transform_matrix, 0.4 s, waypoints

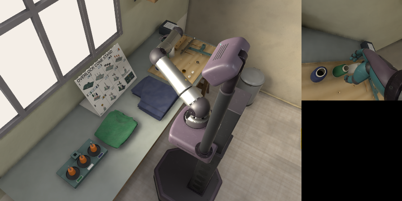R 540 -489 154, 0 0 -100, 81 -58 0, 58, tips 15 10 124, 24 83 126, 6 84 125, -10 40 66, -21 39 60. Base. Camera -130 773 1363, 33 -51 -79, -84 -54 1
matrix: 0.581 0.814 0.002 0.540 0.814 -0.581 0.003 -0.489 0.004 0.000 -1.000 0.154; gripper: 0.058; thumb: 0.015 0.010 0.124; index: 0.024 0.083 0.126; middle: 0.006 0.084 0.125; ring: -0.010 0.040 0.066; little: -0.021 0.039 0.060
base: 0.000 0.000 0.000

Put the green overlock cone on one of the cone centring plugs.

matrix: 0.587 0.809 -0.003 0.541 0.809 -0.587 -0.007 -0.489 -0.007 0.001 -1.000 0.101; gripper: 0.059; index: 0.024 0.083 0.125; ring: -0.010 0.040 0.065; little: -0.021 0.038 0.059
